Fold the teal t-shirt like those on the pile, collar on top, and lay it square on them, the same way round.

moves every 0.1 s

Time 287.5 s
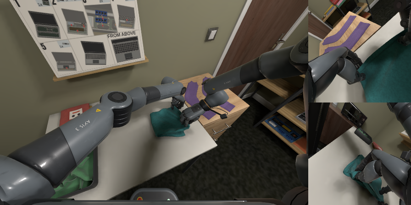C549 R546640333484599495405483475000t515536624i524551625m506552625r487548621e585522302 L537649373480598494407479469022t517473623i525434625m506436625r486438621e471566306 E500549

L499499499t500496500i500505500m500505500r501506500
L498499499t500496500i500505500m500505500r501506500
L497500499t500496500i500505500m500505500r501506499
L498500499t500495500i500505500m500505500r501506499
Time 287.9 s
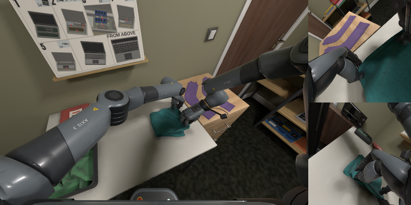C549 R546640333483599495405483475000t515536624i524551625m506552625r487548621e585522302 L536649373480598494407479469010t516468624i525441625m506443625r487447621e468566307 E500549

L498500499499500500500t500495500i500505500m500505500r501506500
Lt500495500i499506500m500506500
Lt500495500i499506500m500506500
Lt501493500i499507499m500506499
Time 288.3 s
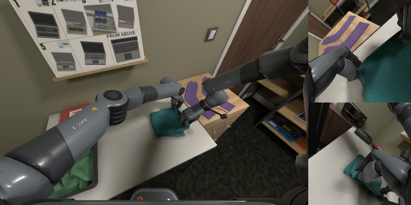C549 R545640333483599495405483475000t515536624i524551625m506552625r487548621e584522302 L535649373480598493407479469003t516465624i524445626m506448626r487452621e467566307 E500549

Lt501494498m500503498
Lt503478493i499513495m500508496
Lt505466485i498520491m500512494
Lt506459480i498524489m500514493
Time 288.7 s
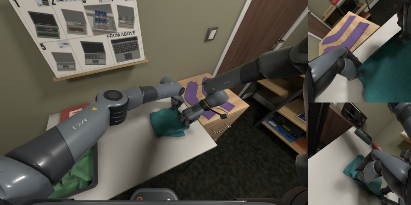C549 R546640333483599495405483475000t515536624i524551625m506552625r487548621e584522302 L535649373480598493407479469000t516464625i524448625m506449626r487453621e468566307 E500549

Lt506460480
hold
hold
hold
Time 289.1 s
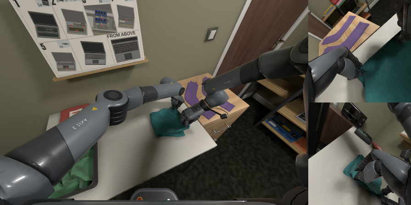C549 R546640333483599495405483475000t515536624i524551625m506552625r487548621e585522302 L535649373480598493407479469000t515463624i524449625m506450626r487453621e468566307 E500549

R499499500 L498497500
R498498499500500501500 L497494499501500499500
R496496499 L496491498
R496496499 L495490498500500499500
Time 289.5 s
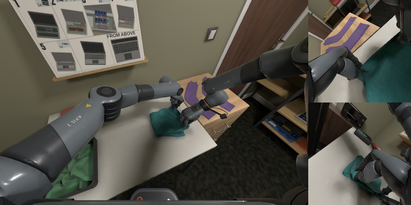C549 R544639333483598495405482475000t515536624i524551625m506552625r487548621e585521302 L534646372481598494407480469000t515463624i524450625m506450626r487453621e463564309 E500549

R495496499 L495489498500500498500
R495496498500500501500 L495489498
R495495499 L495488498500500498500
R495495499500500501500 L495488497
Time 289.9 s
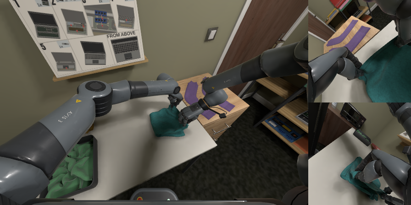C549 R542637332482598495405481475000t515536624i524551625m506552625r487548621e584520302 L532641372484599495407483469000t515463624i524450625m506450626r487453621e455561311 E500549

R495495499 L494488497500500499500
R495495499500500501500 L494488497500500499500
R496496499 L495489498500500498500
R496496499 L496490498
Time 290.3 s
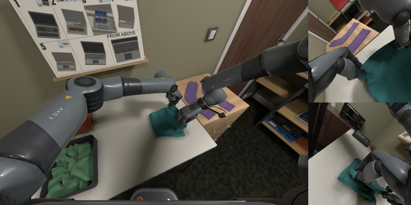C549 R541635332481598495405480475000t515536624i524551625m506552625r487548621e584519301 L530637371486599495406485469000t515463624i524450625m506450626r487453621e449558313 E500549

R496496499499500501500 L496491499500500499500
R497497499 L497493499
L498496499
hold
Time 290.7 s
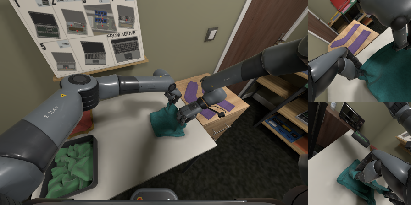C549 R539634332480598495405479475000t515536624i524551625m506552625r487548621e584518301 L529634370487599495406486469000t515463624i524450625m506450626r487453621e446556313 E500549

hold
hold
hold
R496496499 L496496498501500500500
R493491498 L493492497
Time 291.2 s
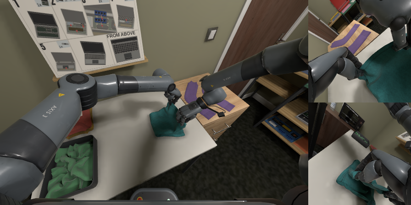C549 R538633331480598494405479475000t515536624i524551625m506552625r487548621e584518301 L527633370486599496406486469000t515463624i524450625m506450626r487453621e445555313 E500549

R491488497 L491489498502500500500
R490488497 L490488497
R489488497 L489488497501500500500
R489488498 L489488497501500501500
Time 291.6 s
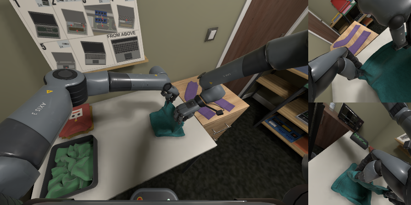C549 R534628330480598495405479475000t515536624i524551625m506552625r487548621e583513300 L523628369486599498406487468000t515463624i524450625m506450626r487453621e439552313 E500549

R488488498 L489488496502501501500
R488488497 L488489495
R487488496 L486489495501500501500
R486488496 L486488496502500501500
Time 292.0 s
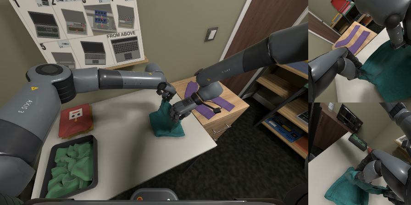C549 R529623329480598495405479475000t515536624i524551625m506552625r487548621e581509298 L518623367485599501406486469000t515463624i524450625m506450626r487453621e432548313 E500549

R484489496 L485489495
R484490495 L484490495502500500500
R484491495 L483491495502500501500
R482491494 L482491494502501501500
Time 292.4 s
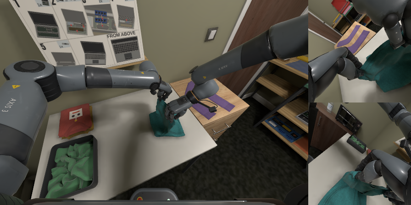C549 R523619327480598495405479475000t515536624i524551625m506552625r487548621e578505297 L512619366484599504406486468000t515463624i524450625m506450626r487453621e424544311 E500549

R481491494e489491499 L482491493502501501500
R481492493 L481492493
R479492494 L479492493501500501500
R478492494 L478493493502500501500
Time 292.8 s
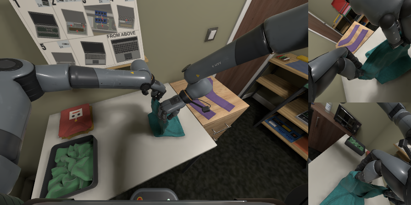C549 R513615325480598495405479475000t515536624i524551625m506552625r487548621e574502297 L502615363483598507406486469000t515463624i524450625m506450626r487453621e415541308 E500549

R478493493 L479493493502500501500
R478494493 L478494493502500501500
R478495492 L478495493502501501500
R477497492 L477497492502501501500e483492488
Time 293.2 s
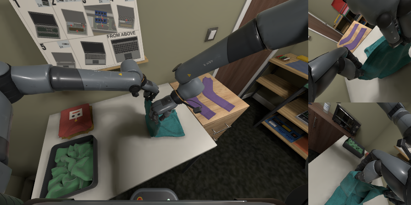C549 R504613322480598495405479475000t515536624i524551625m506552625r487548621e569500297 L493613360482598511406486469000t515463624i524450625m506450626r487453621e406538303 E500549

R477499493500500501500 L477499493
R477501493 L477501493499500500500
R477503493 L477503493
R477505493500500501500 L477505493498499499500
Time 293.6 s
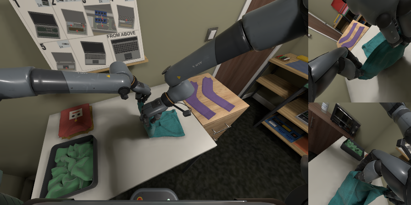C549 R493613319479598495405479475000t515536624i524551625m506552625r487548621e564501299 L482613357482598511406486469000t515463624i524450625m506450626r487453621e399536297 E500549

R477506493 L477506493
R477508493500500501500 L477508493498500500500
R478509493500500501500 L477509493498500500500
R479509493 L478509494
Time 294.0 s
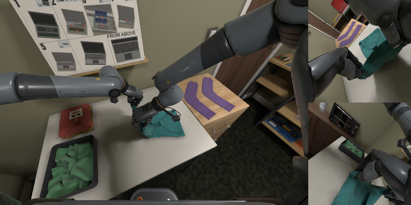C549 R483617316478597494406478475000t515536624i524551625m506552625r487548621e559504302 L472617354483598508406486469000t515463624i524450625m506450626r487453621e393537291 E500549

R478510493500500502500 L478510494498499500500
R479511493 L479511494
R481511494 L480511494498500499500
R481511495500501501500 L481511494498500499500e493499491
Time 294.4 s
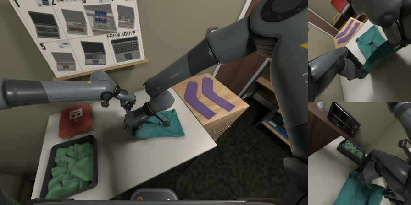C549 R474622313477597494406476475000t515536624i524551625m506552625r487548621e554510305 L463622351484599505406486469000t515463624i524450625m506450626r487453621e388538286 E500549

R482512494 L482511495e494499492
R483513495500500501500 L483513495498500500500e494501492
R484514495 L484514495e495502493
R485515495500500501500 L484515496498499500500
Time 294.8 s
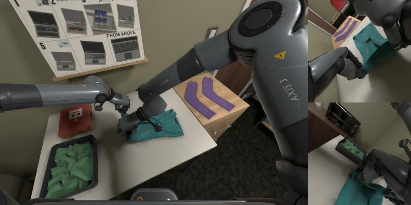C549 R466627311476597494406475476000t515536624i524551625m506552625r487548621e549516308 L455627349484599503406486469000t515463624i524450625m506450626r487453621e386537283 E500549

R486515495 L485515496498499499500
R486515496500500501500 L485516495
R486515496500500501500 L486515496499500500500
R487515495500500502500 L486515496498500500500
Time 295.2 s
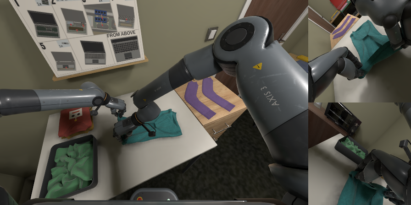C549 R460634309474596494407474475000t515536624i524551625m506552625r487548621e545523310 L449634347485599501406486469000t515463624i524450625m506450626r487453621e384539281 E500549

R488515496 L487514496
R488514496 L488514496499499500500
R488513496 L488513496499499500500
R488512496 L488512497498500499500
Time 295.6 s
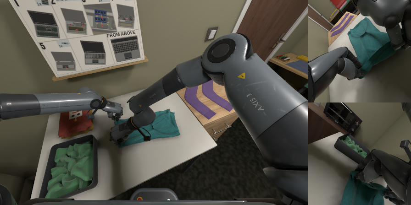C549 R455639308473596494407473476000t515536624i524551625m506552625r487548621e542530311 L444639345485599499406486468000t515463624i524450625m506450626r487453621e383541280 E500549

R489511496 L488512497
R490511497 L490511497
R490511497 L490511497499500500500
R490510497 L491510497
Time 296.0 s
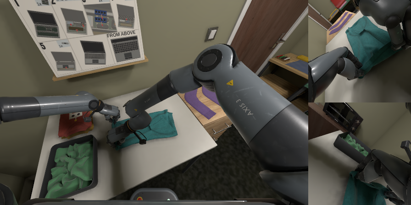C549 R450645306473596493407473476000t515536624i524551625m506552625r487548621e538536311 L439645344487599497406486469000t515463624i524450625m506450626r487453621e383544279 E500549

R491509497 L492509497499500500500
R493508497 L492508497
R496505499 L495505499
hold
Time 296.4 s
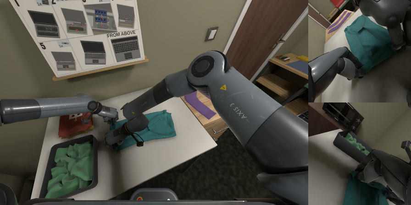C549 R448648306473596494407473476000t515536624i524551625m506552625r487548621e535539310 L436648343487599496406486469000t515463624i524450625m506450626r487453621e382545278 E500549

hold
hold
hold
R500500500499500501500t506537482i498478489 L500500499499500500500t507463481r500499500
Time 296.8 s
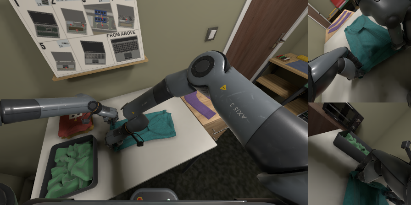C549 R447648306473596494407473476000t515536624i524551625m506552625r487548621e535539310 L436648343487599496406486469000t515463624i524450625m506450626r487453621e382545278 E500549

R500499500499500503500t504525489i499488494m500496496r499506501 L499500499499500501500t505475489i499510496m500505496r499494500
R499499500499500504500t502504497i501506499m500509499r499513501 L499500500499500502500t503497497i501494499m500489500r498483502
R499499499499500504500t502490500i502517500m500512500r498519501 L498500499t502512499i502483500m500484499r498483500
R498499499499500504500t502486501i502517500m500514500r499512500 L497500499500500502500t502515500i502482499m500486499
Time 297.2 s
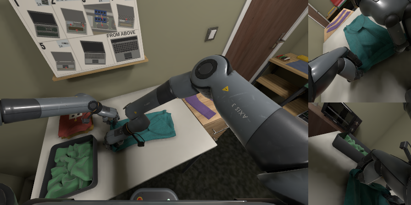C549 R447647305468594492409467476013t517533623i525562625m506562625r486563622e538542311 L435648343485599495406484469012t517467623i525439625m506438625r486437622e382545279 E500549

R497499499499500504500t501485501i501514500m500511500r499508499 L496499499500500502500t501515501i501485499m500489499r499492499
R497499499499500504500t500494500i500505500m500505500r500505499 L497499499499500502500t500506501i501495500m500495500e501494501
R498500499499500504500 L496499499499500502500t500501500
R497500499499500504500t500501500i500499500r500502500 L496500499499500502500t500499500
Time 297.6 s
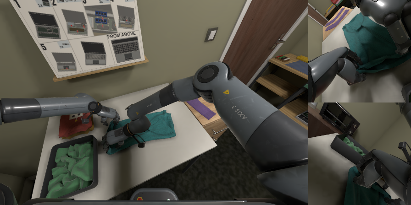C549 R445648305462592491411461477030t517524623i526570625m506569625r485569621e541547312 L434648343482598494407481469029t517476623i526430625m506431625r485431621e383544279 E500549

R496500499499500503500i500499500 L495501498499500502500i500501500
R494499498499500503500 L493499498
R492499497499500503500 L491499497500500501500
R491499497499500503500 L490500496
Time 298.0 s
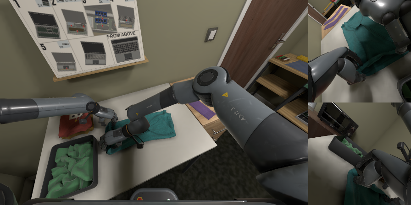C549 R442647304458590489413457477029t517524624i526569625m506569625r485569621e542550312 L430648342480598493407479469029t517476623i526431625m506431625r485431621e382544278 E500549

R491499497499500503500 L490500496499500501500
R491500497499500503500 L490500497499500502500
R492500497499500503500 L490500498
R495499498 L492499498
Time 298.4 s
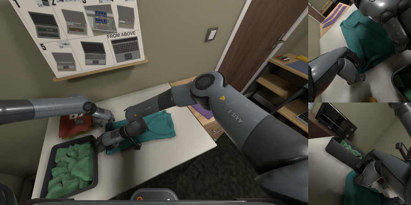C549 R438647303454588488415453478029t517524624i526569625m506569625r485569621e541554311 L426648340478597492408477470029t517476623i526431625m506431625r485431621e381543276 E500549

R497498499500500502500 L494498498
R498495499 L496497498
R499493499500500500500 L497495499501500499500
R500491500500500499500 L497492499501500498500
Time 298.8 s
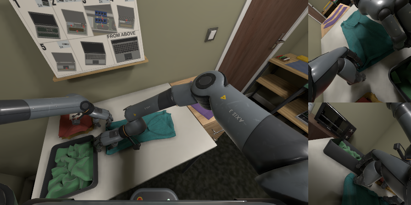C549 R437645302454588488415452478029t517524624i526569625m506569625r485569621e541553311 L424646340479598493407478469029t517476623i526431625m506431625r485431621e380542274 E500549

R500491500 L498491499
R500494500500500499500 L499494499500500499500
L500498500
R500500499
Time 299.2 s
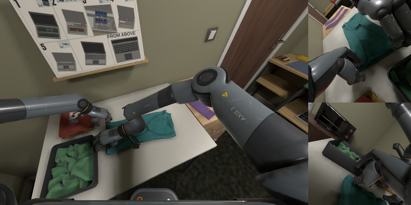C549 R438643303455588488415453478029t517524624i526569625m506569625r485569621e541550312 L424644340480598494407479469029t517476623i526431625m506431625r485431621e379541273 E500549

hold
hold
hold
R501496500501500499500t499495500i501505500m500506500r499506500 L501496500501500499500t500506500i501494500m500494500r499494500
R503493501501501497500t499489500i501511500m500511500r499511500 L502493500501500497500t500511500i501489500m500488500r499489500
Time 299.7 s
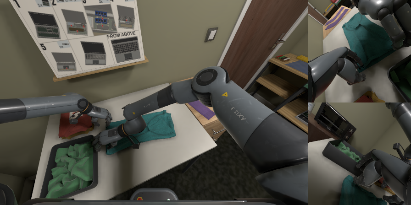C549 R438643302455588488415453478029t517524624i526569625m506569625r485570621e541549312 L424644340480598493407479469029t517476623i526431625m506431625r485431621e379541272 E500549

R504490501501501496500t500484500i501515500m500516500r499513500 L503490501501500497500t500516500i501484500m500484500r499488500
R504489501501500496500t500484500i501515500m500515500r499515500 L503489501501499497500t500516500i501485500m500485500r499486500
R505489502501500495500i501510500 L504489501501500496500r499489500
R506490502501500494500 L506490501502500495500
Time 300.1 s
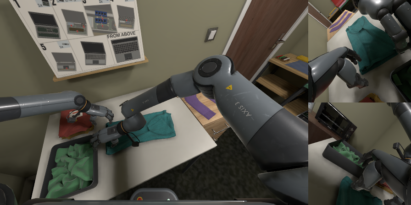C549 R440638303461591490411460478066t517506624i527588625m506588625r484588621e539541312 L425640340486599495406485469067t517495624i527412625m506412625r484413622e378539270 E500549

R507492502502500494500 L507491502502500495500
R507495502502500494500 L507494502501500495500
R508497502502499494500 L509497503501500496500
R509499503502499493500 L511498504501500497500
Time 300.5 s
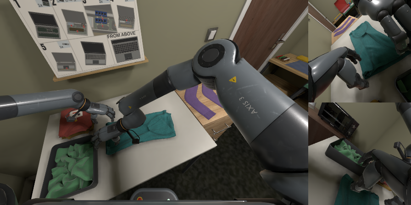C549 R443636304469595492408468476070t517504624i527589625m506589625r484590621e536532310 L429637341493600498405493468070t517496624i527411625m506410625r484410621e378539270 E500549

R510499504502500492500 L512498503501500497500
R511499504502500492500 L513498503501500497500
R512499503502500492500 L515498504501500497500
R512500504502500493500 L515498504501500497500
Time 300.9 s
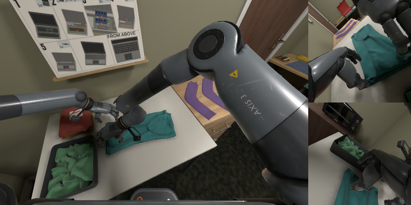C549 R449636306481598495405480475070t517504624i527589625m506589625r484590621e531523307 L435636343498600499405497469070t517496624i527411625m506410625r484410621e379540271 E500549

R512500505502500493500 L515499504501500497500e503500506
R512500505502500493500 L515500504501500498500e504499508
R512500504502500494500 L515499505501500498500
R511499504501500494500 L514499504501500498500
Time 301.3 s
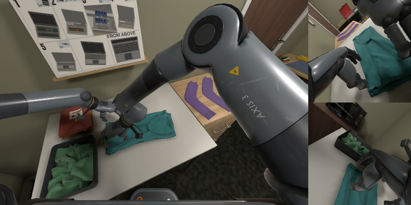C549 R454636308490600498404490475070t517504624i527589625m506589625r484590621e527517303 L442636345501600500405501469070t517496624i527411625m506410625r484410621e380541275 E500549

R510500504501500495500 L512500503501500498500
R508499503501500496500 L511500502
R505500502 L506500502500500499500
L502499501
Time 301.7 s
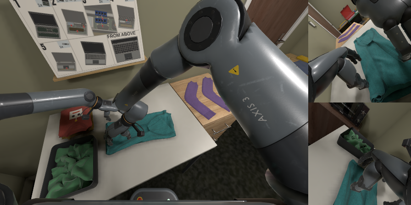C549 R458636310496600499403496475070t517504624i527589625m506589625r484590621e524514301 L446636346503600501405503469070t517496624i527411625m506410625r484410621e381542276 E500549

R500500500
hold
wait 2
R499502499501500500500 L500503500
R499505499502499500500 L500505499
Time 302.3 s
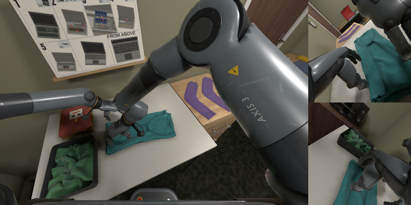C549 R458636310496600500403496475070t517504624i527589625m506589625r484590621e524515301 L446636346504600501405504469070t517496624i527411625m506410625r484410621e381542276 E500549

R498508499502497500500 L499507499
R497509500502497500500 L499509499
R497511500503496501500 L499512499
R497512500504496501500 L499513498500500501500
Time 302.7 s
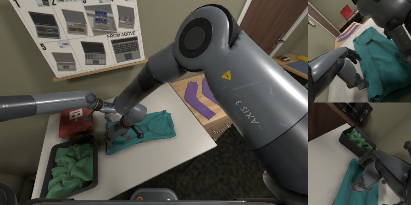C549 R457640310496600503405497470070t517504624i527589625m506589625r484590621e523518302 L445640346504600501405504469070t517496624i527411625m506410625r484410621e382544277 E500549

R497513499503496501500 L499513498
R497513500503496501500 L499512499
R497513500504496501500 L499513499
R497512500504496501500 L499512499
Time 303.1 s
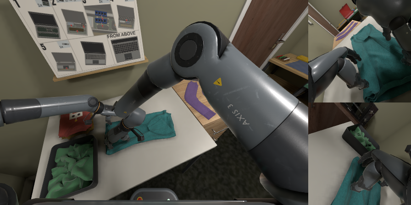C549 R455645310494600507406497465070t517504624i527589625m506589625r484590621e522524303 L445645345503600501405503469070t517496624i527411625m506410625r484410621e382547278 E500549

R497511499503496500500 L499511498500500501500
R498510499502497500500 L499510498
R499508499502498501500 L499508499
R499506500502498501500 L499506500
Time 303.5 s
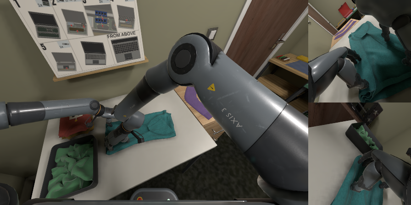C549 R454650309493599511409498460070t517504624i527589625m506589625r484590621e521528304 L444650344502600501405502469070t517496624i527411625m506410625r484410621e383549279 E500549

R499503502501500500500 L500503500500499500500
R499501503500503500500 L501501498
R498500503500505500500 L501500497500498500500
R499500504500505500500 Le500494501
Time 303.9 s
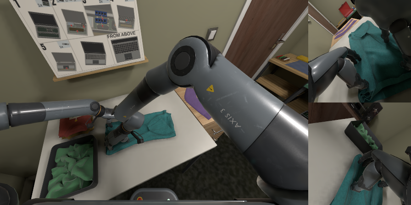C549 R453651310493599512408498462070t517504624i527589625m506589625r484590621e521528304 L444651344502600501405502468070t517497623i527410625m506410625r484410621e383549279 E500549

R499499504500505500500 L500501498500498500500
R499499505500506500500 L501501497500498500500
R498500505500506500500 L501500497500498500500
R498500506500507500500 L501500496500497500500
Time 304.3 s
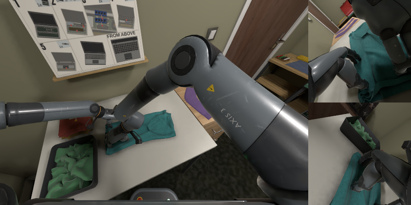C549 R453651313494599513404498470070t517504624i527589625m506589625r484590621e521528304 L444651343502600501407502464070t517497623i527410625m506410625r484410621e382547279 E500549

R498500506500507500500 L501500497500497500500
R498500506500507500500 L502500497500497499500
R498500505500507500500 L501500497m500499500
R498499505500507500500 L501501497500498500500
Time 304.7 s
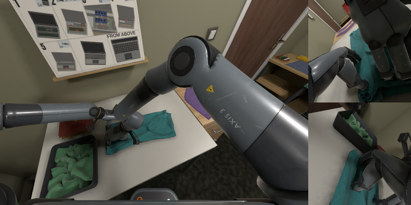C549 R452651315496599513402498481070t517504624i527589625m506589625r484590621e521528303 L445651342502600501408502460070t517497623i527410625m506410625r484410621e382546278 E500549

R498499506501506501500 L501501497500497500500
R499500505501506501500 L501500497m500501500
R499500505500506500500 L501500497500498500500
R499500505500505500500 L501500498500498500500
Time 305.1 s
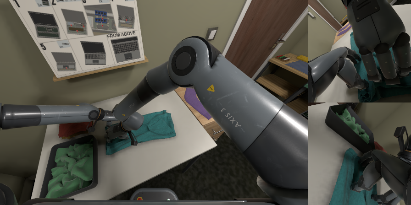C549 R451651317497599514400498490070t517504624i527589625m506589625r484590621e521529304 L445651341502600501410502457070t517497623i527410625m506410625r484410621e382545278 E500549

R498500504500504500500 L501500498500498500500
R499500502500504500500
hold
hold
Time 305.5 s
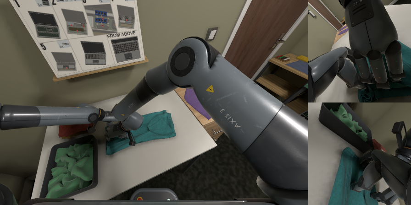C549 R451651319498599514400498496070t517504624i527589625m506589625r484590621e521529304 L446651340502600501410502456070t517497623i527410625m506410625r484410621e382544278 E500549

hold
L500501499t501499501
Rt500502500m500498500r500498500
R500499500t500507500i499494500m500493500r501493500 L500500501
R500498500t500512500i499489500m500488500r501488500 L499501502500501500500
